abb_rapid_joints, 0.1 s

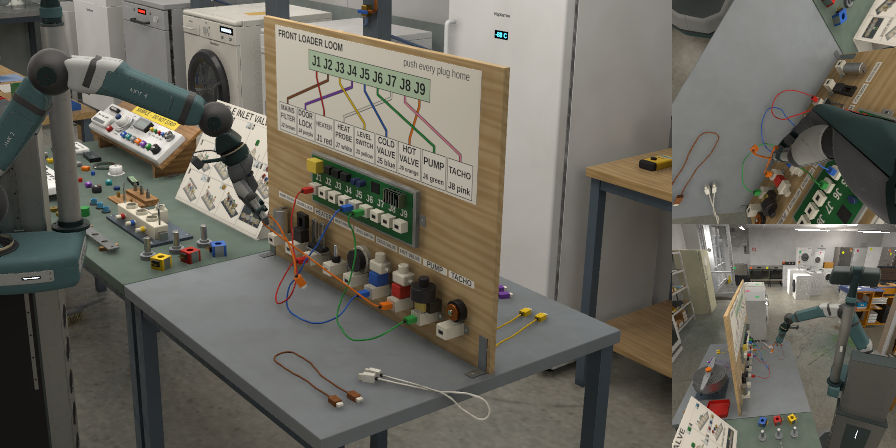R joints -84 26 88 40 -108, 167 617 271, 63 45 -63, -75 14 -65, 0, tips 16 45 125, 16 57 127, 6 44 69. Torso joints 668. Base. Camera 2286 464 995, -93 14 -33, 15 99 -1
MoveAbsJ [-83.6,25.7,87.6,40.1,-107.7], vmax, fine, tool0;
g_MoveTo 0.0;
Set_thumb [15.7,45.0,124.5];
Set_index [15.7,56.7,126.9];
Set_middle [6.4,43.7,68.5];
Set_torso [668.3];
Set_base [0.0,0.0,0.0];

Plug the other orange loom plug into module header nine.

MoveAbsJ [-85.3,24.5,91.1,41.6,-116.6], vmax, fine, tool0;
Set_thumb [15.4,50.0,122.8];
Set_index [17.4,45.2,123.4];
Set_middle [6.4,43.7,68.9];
Set_base [-0.1,0.0,0.0];
